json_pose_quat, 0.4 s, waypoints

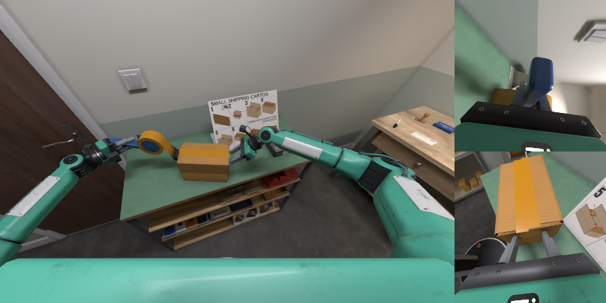R 610 -24 120, 2 71 -71, 100 -3 0, 50. L 633 439 199, 76 -64 -12, 0 -19 98, 22. Base. Head 0 48. Camera 135 2 690, 67 0 -75, 0 -100 0
{"right": {"position": [0.610, -0.024, 0.120], "rotation": [0.266, -0.665, -0.642, -0.274], "gripper": 0.050}, "left": {"position": [0.633, 0.439, 0.199], "rotation": [0.580, 0.699, 0.266, 0.323], "gripper": 0.022}, "base": [0.000, 0.000, 0.000], "head": [0.000, 0.838]}

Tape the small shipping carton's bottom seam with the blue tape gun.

{"left": {"position": [0.632, 0.432, 0.200], "rotation": [0.586, 0.695, 0.267, 0.320], "gripper": 0.000}}
